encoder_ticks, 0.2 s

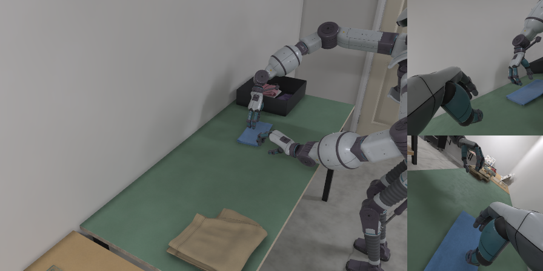R joints 113 6 -124 65 -30 39 109, 757 187 896, 1 2 -100, -11 99 2, 66, tips 21 15 153, 30 101 155, 6 101 155. L joints 98 100 -117 120 101 27 -17, 558 484 967, 64 -24 -73, -74 2 -67, 40, tips 21 -28 154, 30 -88 155, 6 -88 154. Torso joints 502. Base. Camera 28 1832 1905, 47 -71 -52, -84 -54 -2
3336,2111,637,2790,1709,2487,3291,66,21,15,153,30,101,155,6,101,155,3167,3187,713,3418,3202,2354,1858,40,21,-28,154,30,-88,155,6,-88,154,502,0,0,2048

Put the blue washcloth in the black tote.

3302,2118,658,2785,1666,2482,3301,66,21,15,153,30,101,155,6,102,155,3167,3186,713,3418,3203,2354,1857,40,21,-28,154,30,-88,155,6,-88,154,502,0,0,2048
